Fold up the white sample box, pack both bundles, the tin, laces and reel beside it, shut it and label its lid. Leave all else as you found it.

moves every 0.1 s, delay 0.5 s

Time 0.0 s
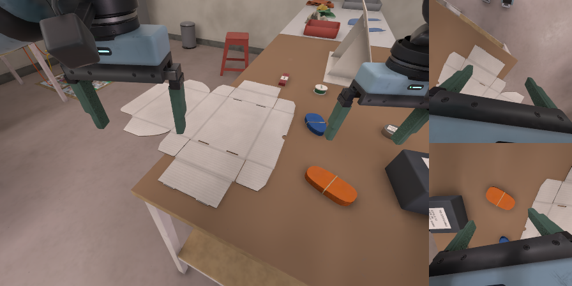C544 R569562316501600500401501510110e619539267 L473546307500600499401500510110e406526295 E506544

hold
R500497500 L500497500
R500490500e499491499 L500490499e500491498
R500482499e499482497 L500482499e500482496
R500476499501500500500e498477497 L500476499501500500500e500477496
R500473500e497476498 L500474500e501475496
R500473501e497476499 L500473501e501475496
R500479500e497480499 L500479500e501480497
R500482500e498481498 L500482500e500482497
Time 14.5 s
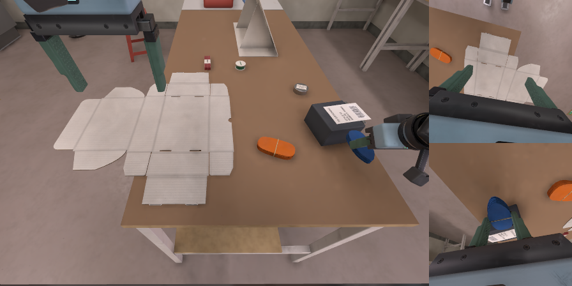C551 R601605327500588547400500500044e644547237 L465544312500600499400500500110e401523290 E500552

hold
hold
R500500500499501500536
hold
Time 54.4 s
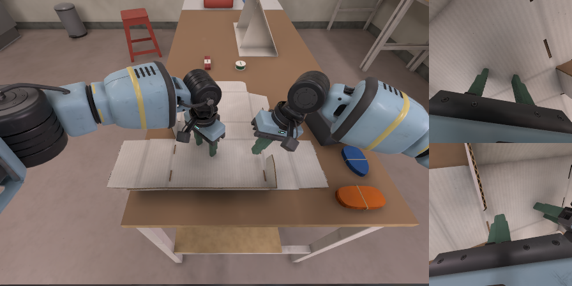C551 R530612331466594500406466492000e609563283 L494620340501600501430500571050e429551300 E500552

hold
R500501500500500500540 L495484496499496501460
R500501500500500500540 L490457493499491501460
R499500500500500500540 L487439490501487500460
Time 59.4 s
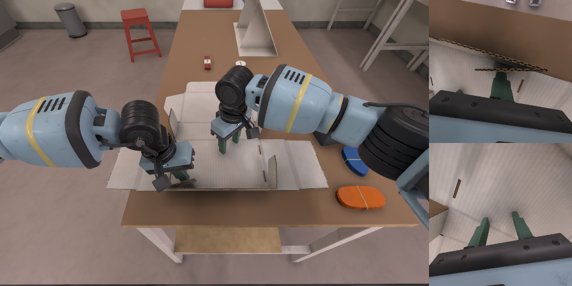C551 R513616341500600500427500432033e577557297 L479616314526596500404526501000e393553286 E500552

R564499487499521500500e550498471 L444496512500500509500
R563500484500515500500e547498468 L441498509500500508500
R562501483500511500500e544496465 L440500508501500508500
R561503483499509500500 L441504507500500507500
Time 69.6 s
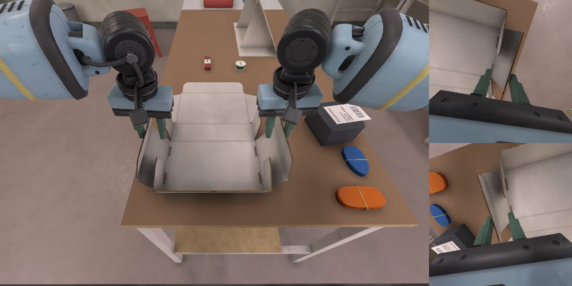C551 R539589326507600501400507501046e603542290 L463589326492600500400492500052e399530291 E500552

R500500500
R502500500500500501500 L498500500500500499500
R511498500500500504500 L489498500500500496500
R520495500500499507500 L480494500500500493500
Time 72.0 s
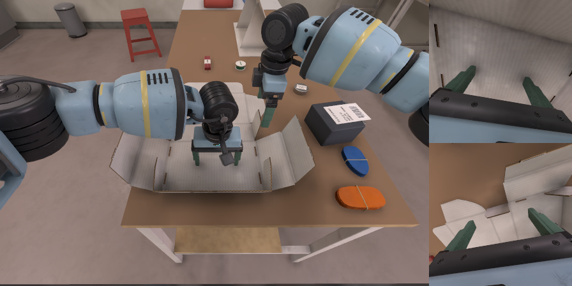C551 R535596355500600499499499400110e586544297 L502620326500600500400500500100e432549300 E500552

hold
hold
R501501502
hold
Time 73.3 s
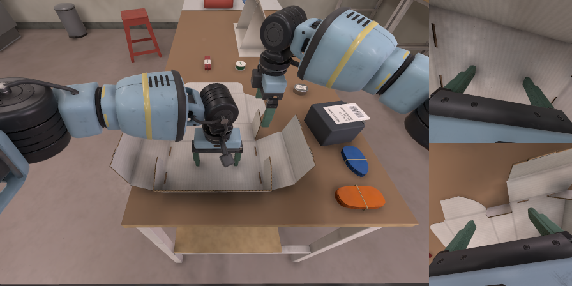C551 R535598356500600500499500400110e586545297 L502621327500600500400500500100e432549300 E500552

R501498491
R501491491
R500488490
R500487488
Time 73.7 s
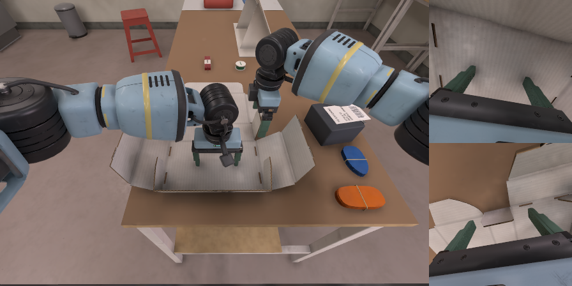C551 R534608354500600500499500400110e586551297 L502621327500600500400500500100e432549300 E500552

R500486487496500500500e506491499
R500485485492499500500e501489501
R500486482489500500500
R500487479488500500500
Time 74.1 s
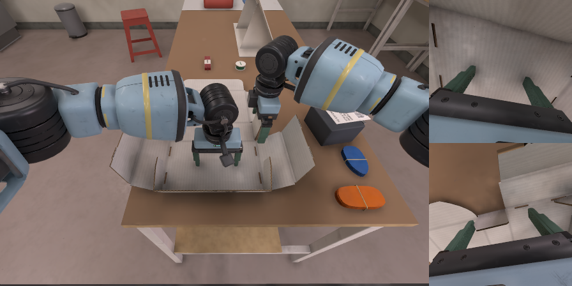C551 R534607350500600500499500400110e590551296 L502621327500600500400500500100e432549300 E500552

R500491477489500500500
R501496475490500500500
R501501474
R500506474
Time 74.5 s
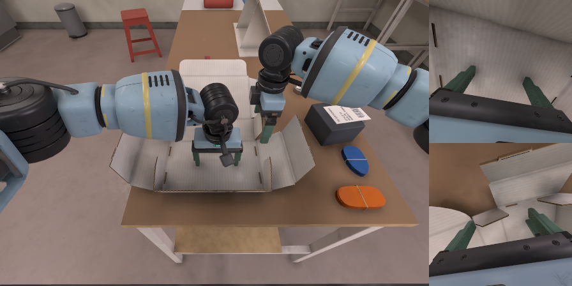C551 R534599343500600492499492400110e591547295 L502620327500600500400500500100e432549300 E500552

R500510478501500500500
R500513485505500500500
R501514492510500500500
R501515497513500499500
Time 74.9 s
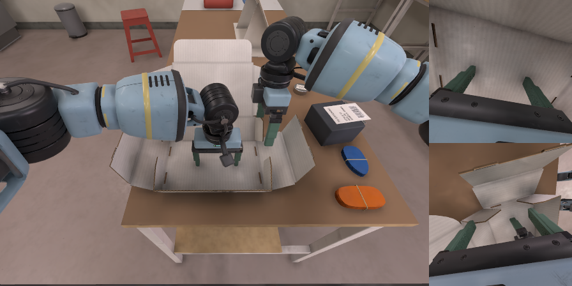C551 R534596333500598482499482402110e594547295 L502620327500600500400500500100e432549300 E500552

R501512499508500499500
R501508500501500500500
hold
hold
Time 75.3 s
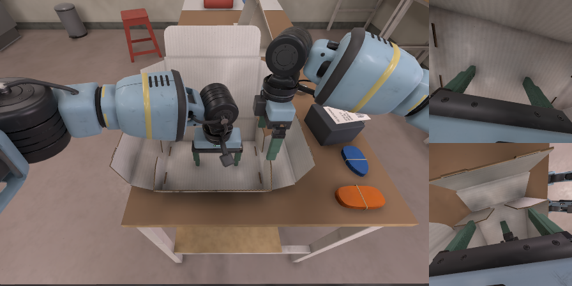C551 R534598327500599490499490401110e600549292 L502620327500600500400500500100e432549301 E500552

R500512499498500500460 L500513499500501500460
R500515499499500500460 L500513499500501500460
R499517499499500500460 L500513499499501500460
R501500502499500500460 L500501502500500500508
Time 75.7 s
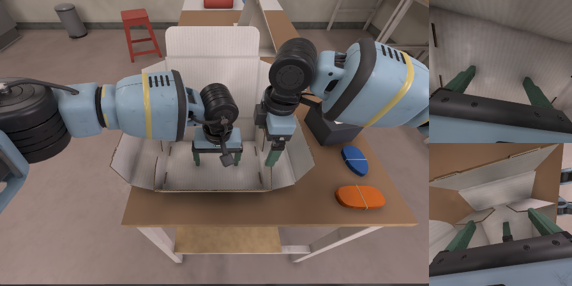C551 R534599327500600501499501400110e602549291 L502620327500600500400500500100e432549301 E500552

R501497502499500500473
R500498502
hold
hold
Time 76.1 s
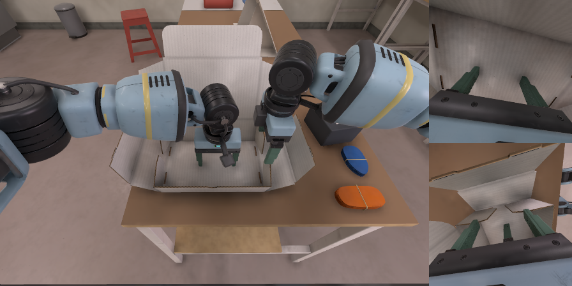C551 R534601326500600502499502400071e602550290 L502620327500600500400500500063e432549300 E500552

hold
hold
hold
L500503500
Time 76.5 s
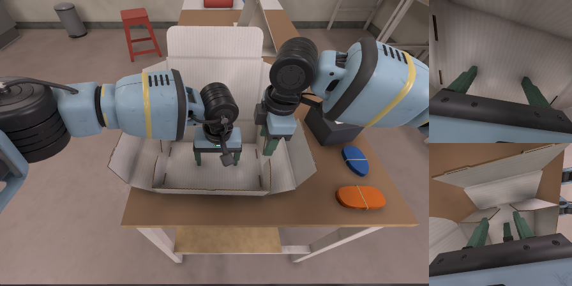C551 R534599327500600502499502400051e602549290 L502620327500600500400500500094e432548300 E500552

L500505500
L500507500
L500509500
R500501502497500500500 L499510500
R500500505495501500500
R500499508494502500500
R500499511493502500500
R501499514491501501500
R501499517490500501500
R501500521490500500500
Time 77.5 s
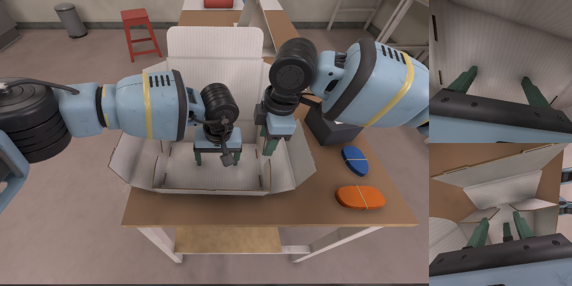C551 R534599327500600499498499400051e601549291 L502620327500600501400500500094e433549300 E500552

R501502524490500500500
R501506525
R501509525
R502512524
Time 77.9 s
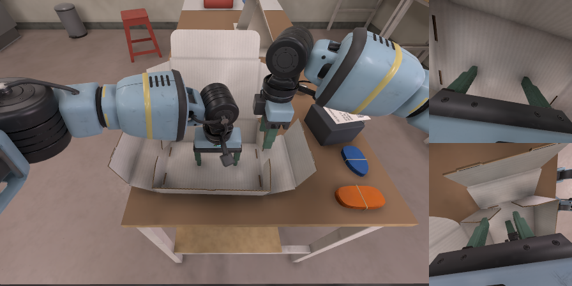C551 R534596332499599489496489401051e596548294 L502620327500600501400500500094e433549301 E500552

R501513522
R501512513
hold
R501507500498500500500
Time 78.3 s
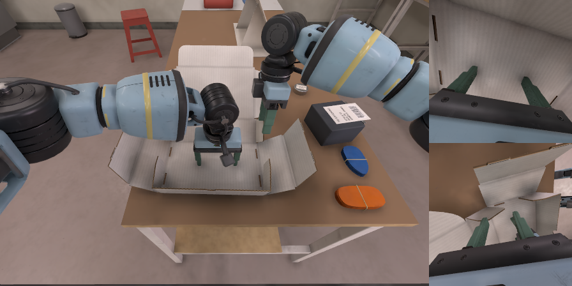C551 R534595344499598480496480402051e586547297 L502620327500600501400500500094e433549301 E500552

hold
R500506499
R500504499499500500540
R500496500500500500540
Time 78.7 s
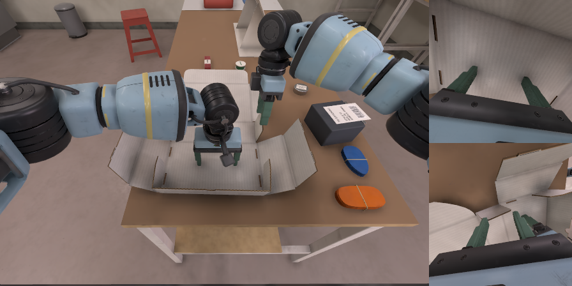C551 R535597350499598480496480402051e581547298 L502620327500600500400500500094e433549300 E500552

R500487501502500500540e503490501
R500486503502500500533
hold
hold
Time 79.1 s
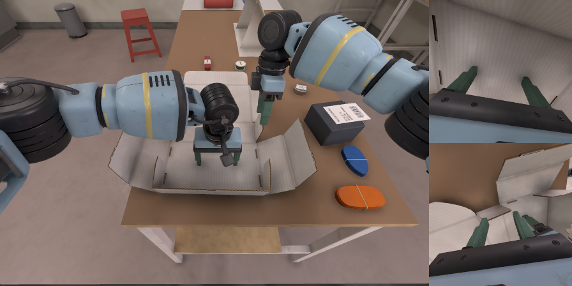C551 R535597350499598480496480402052e581547298 L502620327500600500400500500094e433549300 E500552

hold
hold
hold
R501513501504500500500
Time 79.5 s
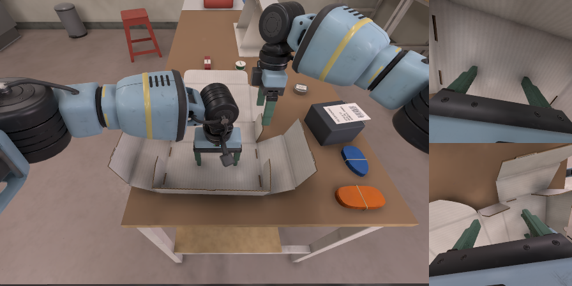C551 R535593350499598482496482402100e581544299 L502621327500600501400500500094e433549300 E500552

R501524502509500499500
R501529502511500499500
R500526501511500500500
R500519497507500500500
R500509492503500500500
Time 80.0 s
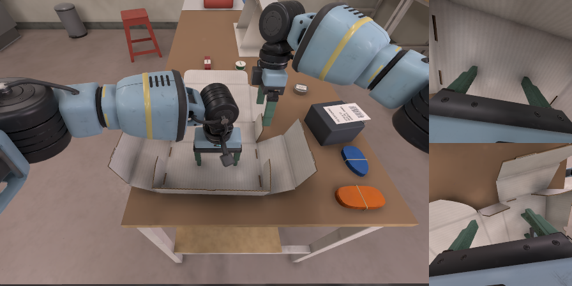C551 R535593350499599483496483402100e583545298 L502621327500600500400500500094e433549300 E500552

R499499490
R499493489
R500491488e508494498
R500491487e508493498
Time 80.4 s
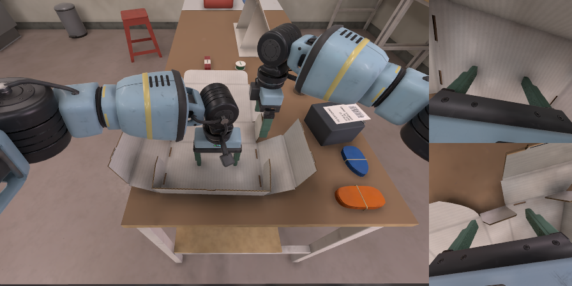C551 R535605349500600499497499400100e589550296 L502620327500600500400500500094e432549300 E500552

R500491487496500500500
R500490486491500501500
R499489486487500501500
R499489484485500500500
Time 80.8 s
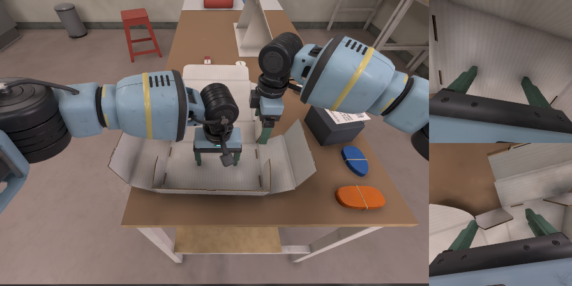C551 R535604345500600500496500400100e593550294 L502621327500600500400500500094e433549300 E500552

R499493481489500500500
R499499479495500500500
R500504477
R500507478
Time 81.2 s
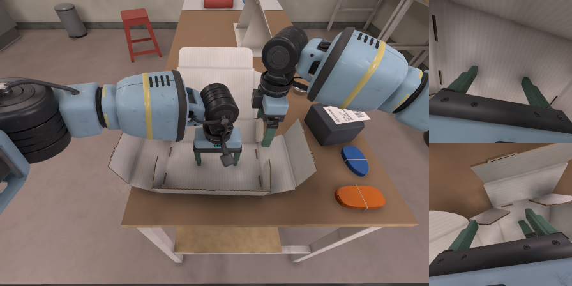C551 R535598338499599489496489401100e594548294 L502621327500600500400500500094e432549300 E500552

R500509485505500500500
R500510493511500500500e515500493
R500511497514500500500
R500510499514500499500
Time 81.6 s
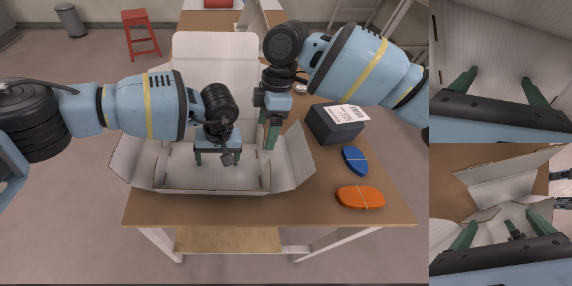C551 R534597329499598480496480402100e596549294 L502621327500600500400500500094e433549300 E500552

R500508500509500499500
R500506500503500500500
hold
hold
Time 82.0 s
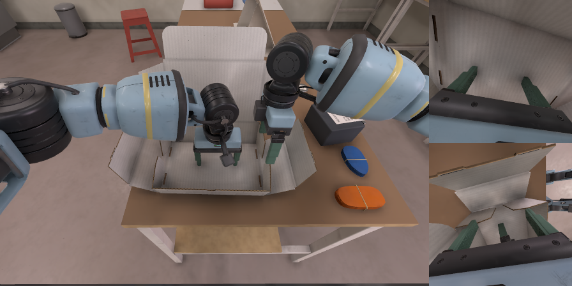C551 R534600325500600494496494400100e602549291 L502621327500600500400500500094e433549300 E500552

R500510499498500500460
R500512498497500500460
R499515497497500500460
R499514498497499500469
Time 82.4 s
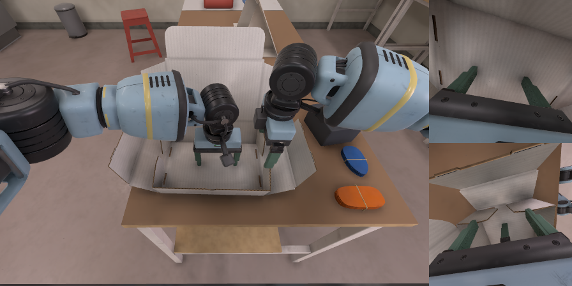C551 R534600325500600503496503400099e603549290 L502621327500600500400500500094e433549300 E500552

hold
R500507500
R500506500
L500509500
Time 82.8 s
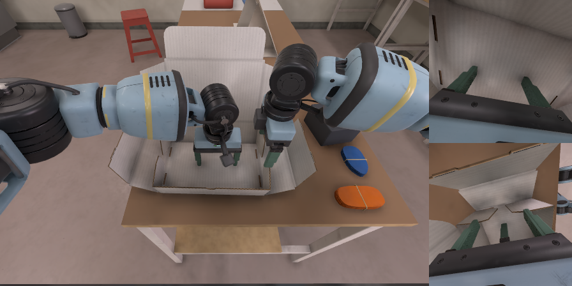C551 R534601324500600502496502400078e603550290 L502621327500600501400500500094e433549301 E500552

L500504500
L500499500
L500498500
L500498500
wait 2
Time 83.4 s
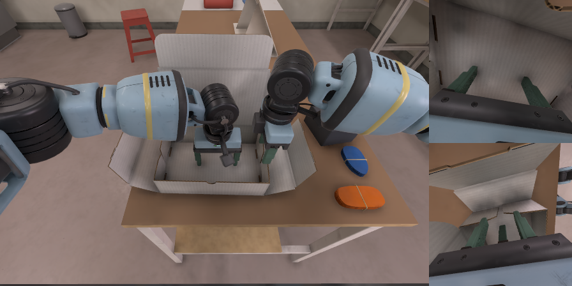C551 R534603324500600500497500400054e603551290 L502621327500600500400500500094e433549300 E500552

hold
hold
L494473498500501500460
L486446495500503500460
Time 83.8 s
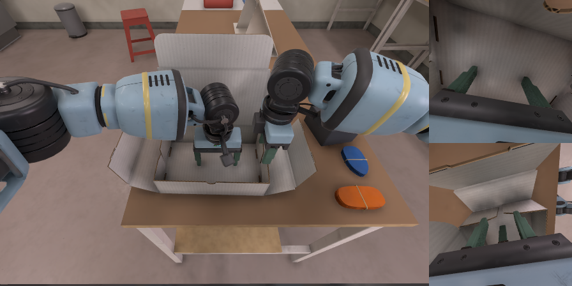C551 R533603323500600500497500400054e603551290 L502620327500600500400500500094e432548300 E500552

L474439495500503500460
L462447495499502500466
L453452496
L448457497499500499500
L444466499499500495500
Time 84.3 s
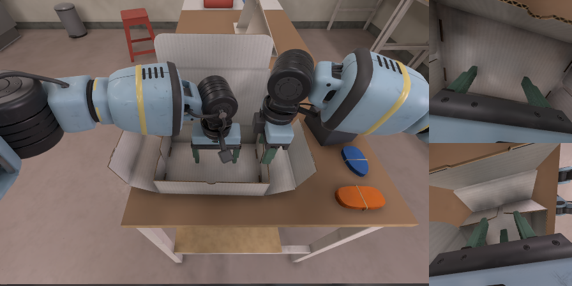C551 R533603323500600500497500400054e603551290 L498605325500600501400500503072e428542300 E500552

L440476502499500491500e438496469
L438489504499500485500e434507460
L439499505498500480500e437518454
L439507506498500476500e444524450
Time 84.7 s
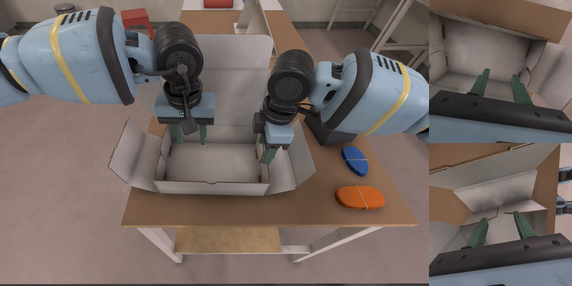C551 R533603323500600500497500400054e603551290 L481587324501600501400501504045e409532295 E500552

L442512507499500474500e455524451
L453525505499500471500
L467537504499501469500
L485544503499500472500
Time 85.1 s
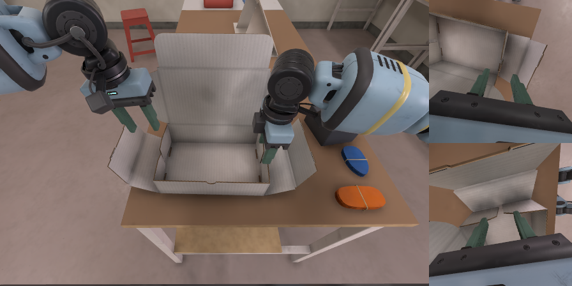C551 R534602323500600500497500400054e603551290 L452581325527596499404527504045e382534279 E500552

L500541502500500478500
L505526500500500488500
L503509500
hold
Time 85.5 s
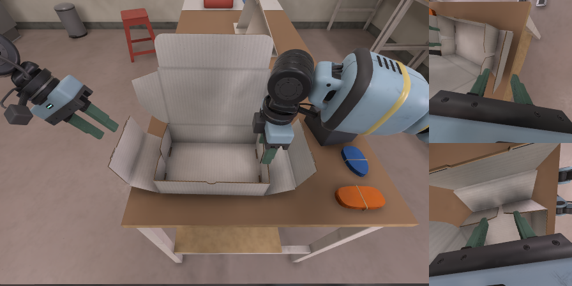C551 R534602323500600500497500400054e603551290 L435591327562579497421562503045e366546260 E500552

hold
L515501500
L529501500e505499509
L535500499
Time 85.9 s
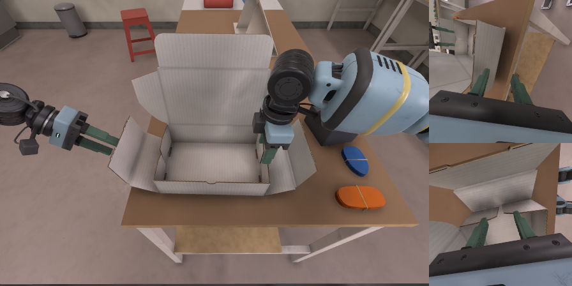C551 R533602323500600500497500400054e603551290 L435602327577564497436577503045e366554258 E500552

L534500499
L534501499
L534501499
L531501499
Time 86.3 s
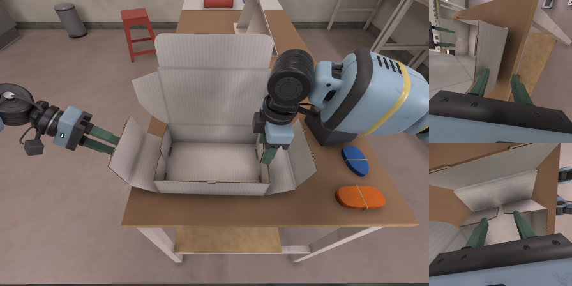C551 R533602323500600500497500400054e603551290 L441602327576565497436576503045e367554260 E500552

L527501499
L522502499
L519502499e508497511
L514503499500501506500e508492512
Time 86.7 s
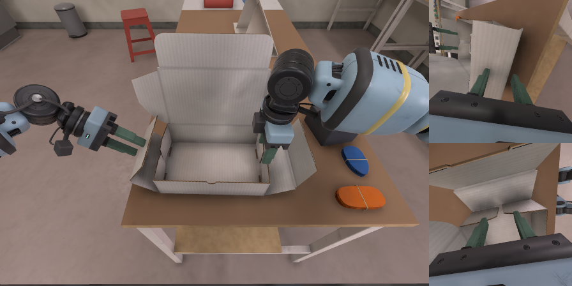C551 R533602323500600500497500400054e603551290 L455602326576564497436576502046e371555265 E500552

L510503500500500512500
L506503500500500516500
L504503501501500518497
L503504500501500519503
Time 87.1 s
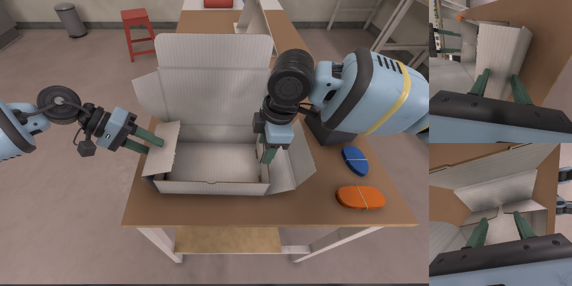C551 R533602323500600500497500400054e603551290 L465602326576565497435576502046e374555270 E500552

L503504501501500520500
L503504501502500519497
L502504502505499518500
L501504503506498518500e517482514
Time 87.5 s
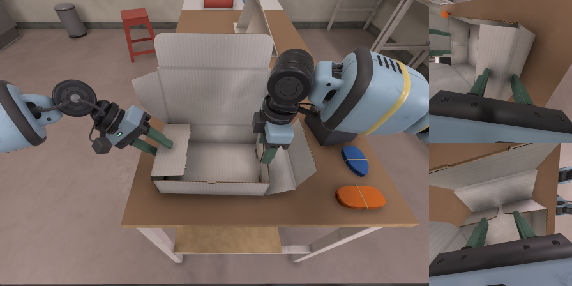C551 R533602323500600500497500400054e603551290 L468603326560580498420560503043e379549276 E500552

L501504503507498518500
L502505504508499518500
L502506504508499517500
L501506504509498514500
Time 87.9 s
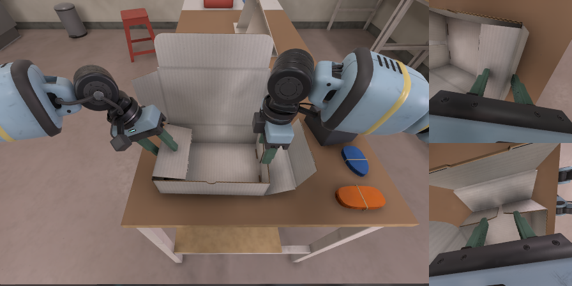C551 R533602323500600500497500400054e603551290 L469604326536593502407536504046e386543283 E500552

L501507506512498511500
L501509508516499506500
L501510509517500501500
L500508506510500499500
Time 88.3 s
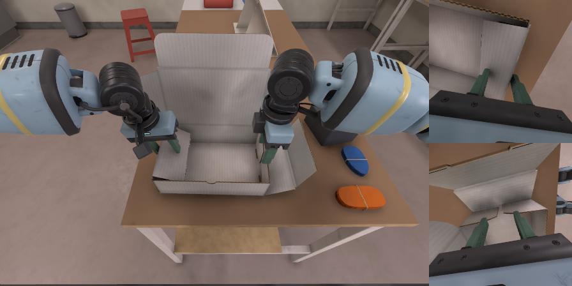C551 R533602323500600500497500400054e603551290 L470606327511598513401510505045e395537289 E500552

hold
hold
hold
L497509503500500500490
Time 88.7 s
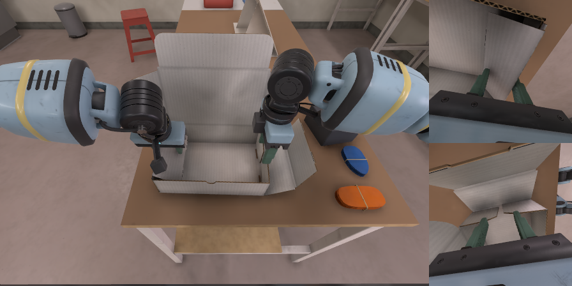C551 R533602323500600500497500400054e603551290 L470609330501593536400500504046e399536291 E500552

L493515505500500500490
L490516504500501500460
L490513503
L493510501
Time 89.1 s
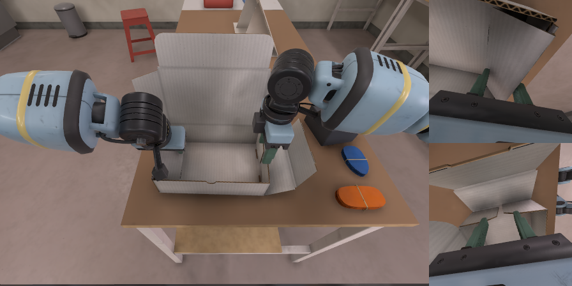C551 R533602323500600500497500400054e603550290 L470610331501593537400500504046e398537291 E500552

L496508501
L501506500
L502507500
hold
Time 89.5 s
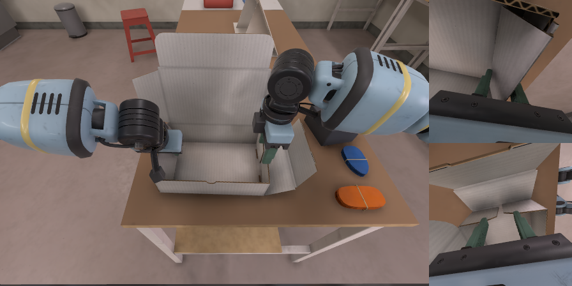C551 R533602323500600500497500400054e603551290 L466615332502593538400500504017e396540290 E500552

hold
L502511500499500500508
L503515500
L502518500499500499508
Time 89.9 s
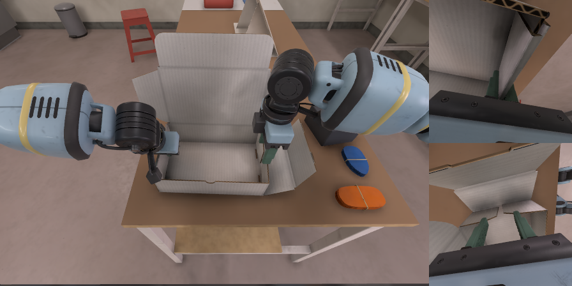C551 R533602323500600500497500400054e603551290 L465615332501593538400500504009e395540290 E500552

L502519500
L501517500e506505503
L502520500
L502521500
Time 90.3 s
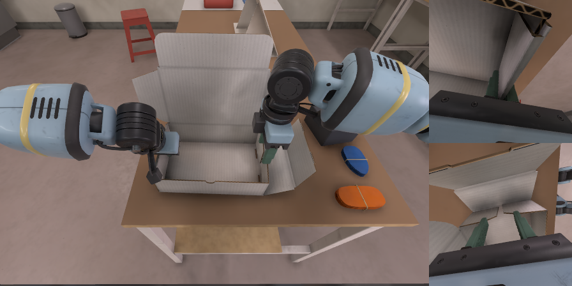C551 R533602324500600500497500400054e603551290 L466616332501592538400499504010e396541290 E500552

L501522500
L501522501
hold
hold
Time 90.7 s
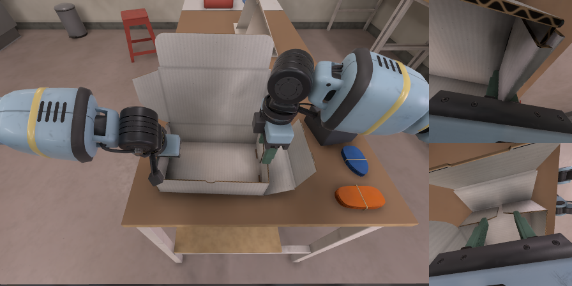C551 R533602324500600500497500400054e603551290 L466619333501593537400500504010e397541291 E500552

hold
hold
hold
R501488501499501500491 L501517501
